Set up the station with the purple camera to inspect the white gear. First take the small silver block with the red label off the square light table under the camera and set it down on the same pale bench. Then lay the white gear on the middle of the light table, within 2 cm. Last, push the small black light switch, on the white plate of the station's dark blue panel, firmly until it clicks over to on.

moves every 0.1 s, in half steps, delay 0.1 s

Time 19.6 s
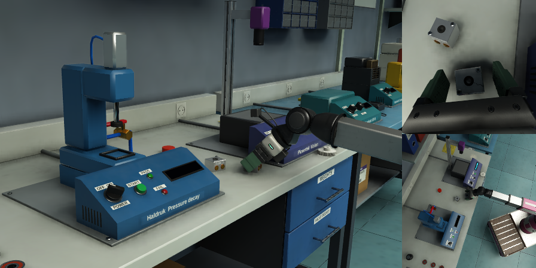C515 R536599557433570527538500593083e588568529

hold
hold
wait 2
R503482497
R511466495
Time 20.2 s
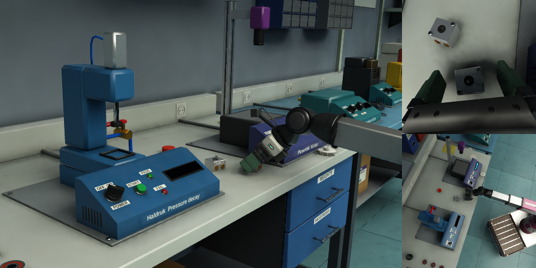C515 R536599557433570527538500593093e589568529

R521444493
R533432491
R548432494500504498500
R566446500500506498500
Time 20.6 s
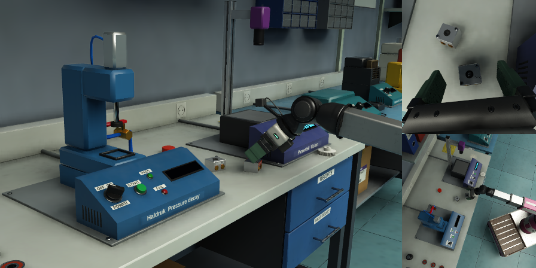C515 R540590556433570527538500593093e592560528

R584468510500508498500
R602486518500510498500
R610496525500512498500
R611498529500514498500
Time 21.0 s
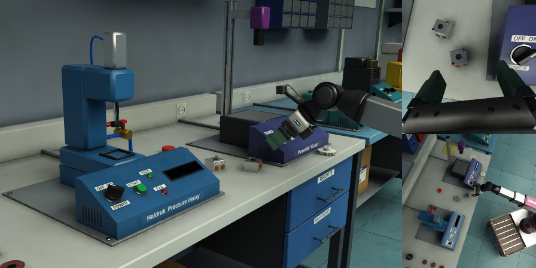C515 R559583558436571531543500590093e611554528

R609498538500514498500
R605498549500514498500
R597500561500512498500
R589500571500512498500
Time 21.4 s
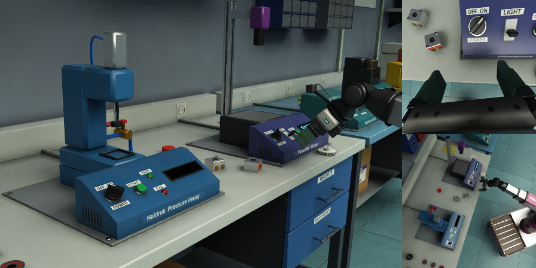C515 R581583567440571536552500586093e629554533

R581498580500514498500
R575498588500514498500
R567500590500512498500
R560506585500510498500
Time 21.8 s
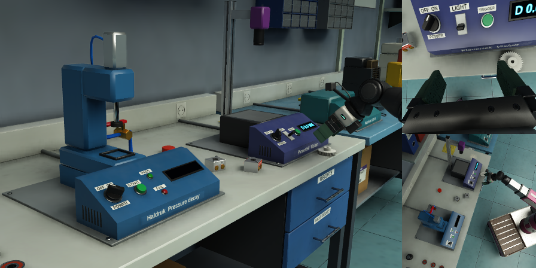C515 R595583581443572540558500581093e638553542

R547520565500508498500
R533532546
R518534525
R506528511
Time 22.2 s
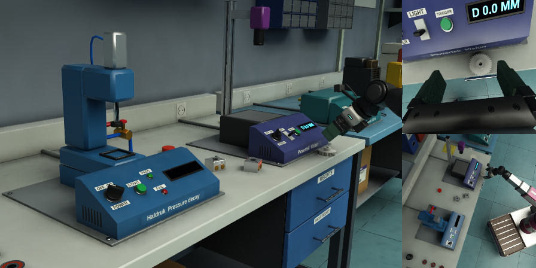C515 R606587595446573542562500578093e645556553

R500516500
hold
hold
hold
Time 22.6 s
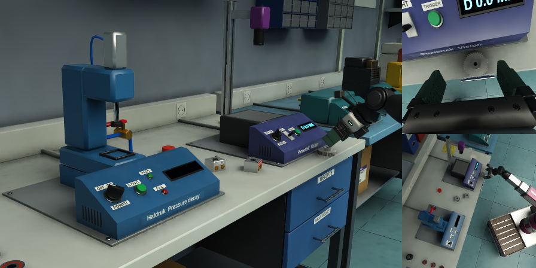C515 R606591596446573543562500578093e646560555

R500498498
R498500500
R491510504
R482522510
R473532516
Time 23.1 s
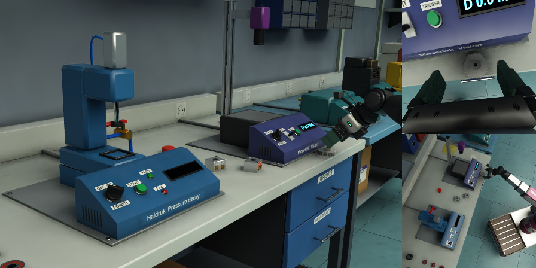C515 R605592597446573543562500578093e645561555

R471536519
R475532516
R482522510
R491510504
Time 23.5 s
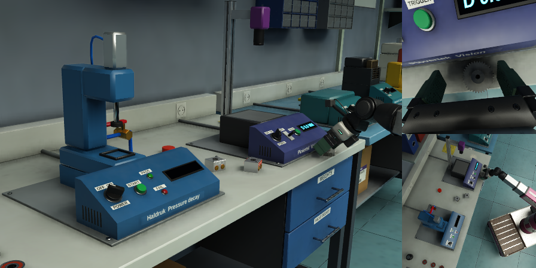C515 R600599600446573543562500578093e641567559

hold
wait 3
R498498498500502500460
R498498498500502500460
R500498498500500500460
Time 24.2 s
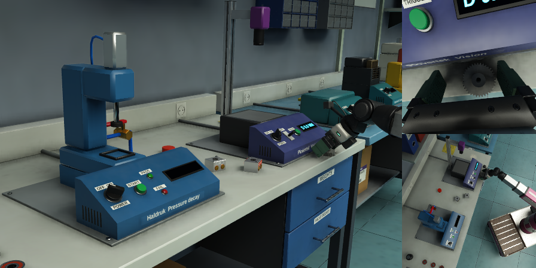C515 R600600601447573543563500578091e639568559

R500496498500500500460
R500496498500500500490
R500498498502500500490
R500498500502500500490
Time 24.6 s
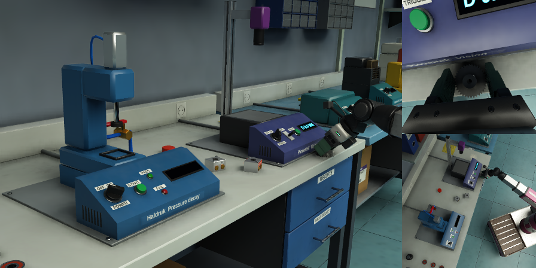C515 R600600601447573543563500578056e639568559

R500498498500500500500
hold
hold
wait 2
R500480500
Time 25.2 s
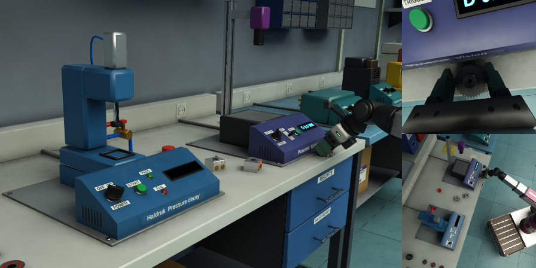C515 R600600601447573543563500578055e640568559

R500458500
R498428500
R498408498
R496396499
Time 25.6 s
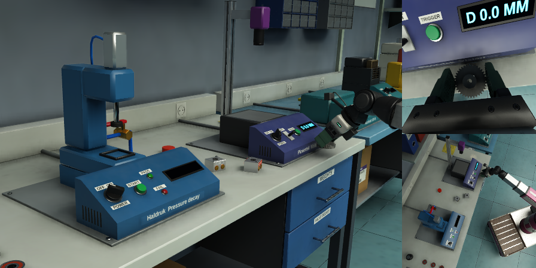C515 R600591601447573543563500578055e639562559

R490398502502498500500
R474414512
R456434524500498500500
R432462537
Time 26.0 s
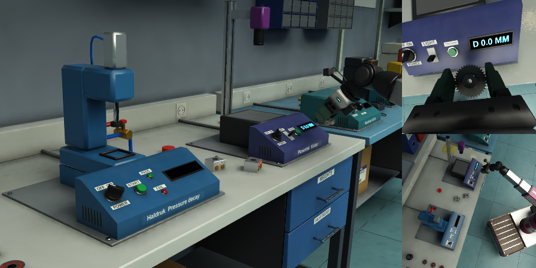C515 R597573602447573543562499578055e637545561

R416480547500498502500
R401494554
R396496558
R392498559500498500500
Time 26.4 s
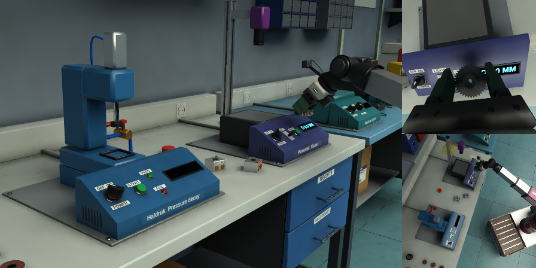C515 R580569612446573542561500579055e623540570

R394498556
R396498556500498500500
R401496554
R412500548
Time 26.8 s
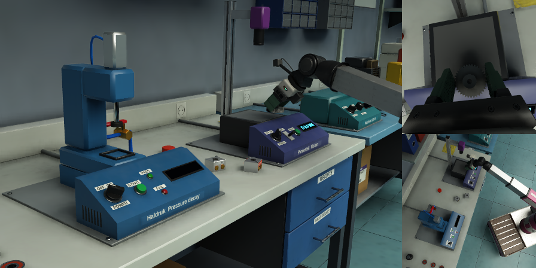C515 R559570624445573541560500580055e603540583

R429506538
R454514524
R474518512
R490512502
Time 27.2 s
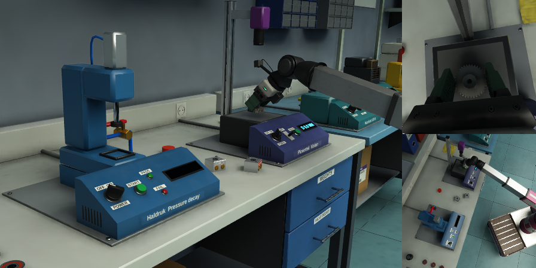C515 R546572632445573541560500580055e589541592

hold
hold
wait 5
R500498498
R500502498
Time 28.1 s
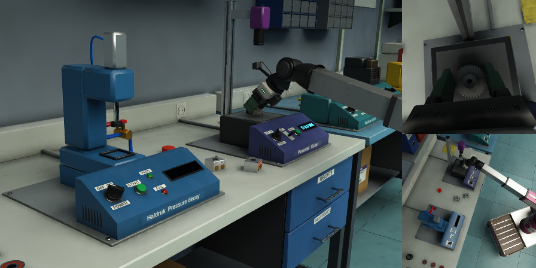C515 R545573632445573541560500580055e588543593

R500506498
R500510498
R500510498
R500510498
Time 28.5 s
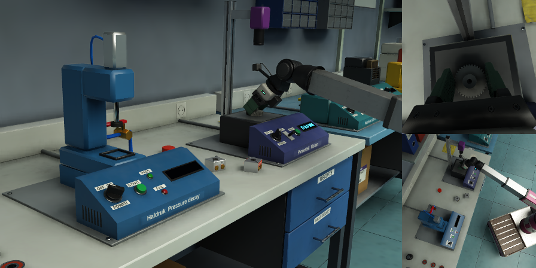C515 R545575632445573541560500580055e588544593

R500496498
hold
hold
hold
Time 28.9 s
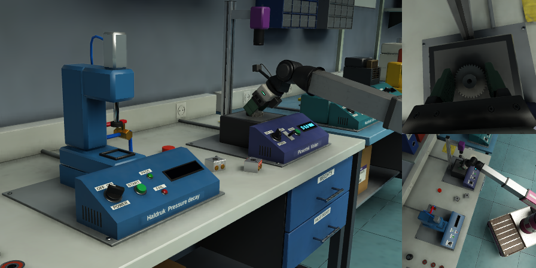C515 R545575632445573541560500580055e588545593

hold
hold
R500498498500500500514
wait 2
R499496496502498500500
hold
